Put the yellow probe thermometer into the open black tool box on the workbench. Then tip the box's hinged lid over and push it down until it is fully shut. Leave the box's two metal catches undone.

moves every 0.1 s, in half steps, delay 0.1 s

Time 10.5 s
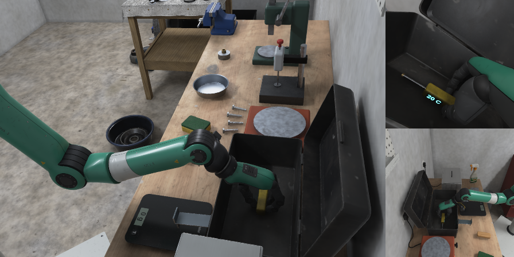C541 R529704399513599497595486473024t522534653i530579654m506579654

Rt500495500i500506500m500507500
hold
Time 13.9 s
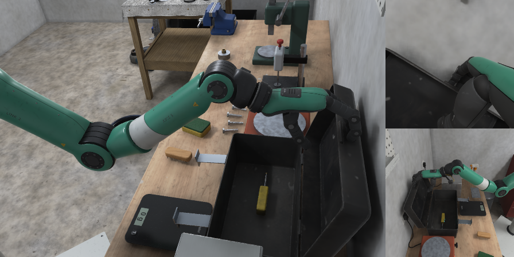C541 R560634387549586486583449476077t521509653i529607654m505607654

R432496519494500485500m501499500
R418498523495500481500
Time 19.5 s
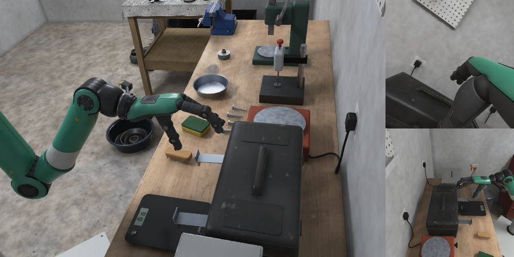C541 R488642407558580484577440478119t521486652i530630654m506630654

hold
hold
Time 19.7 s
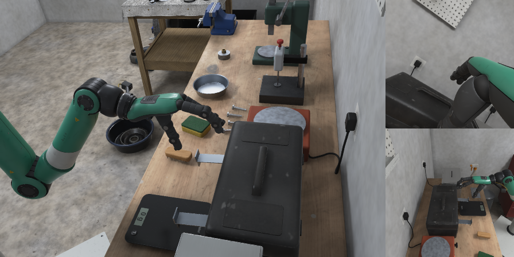C541 R488642407558580484577440478119t521486652i530630654m506630654

done
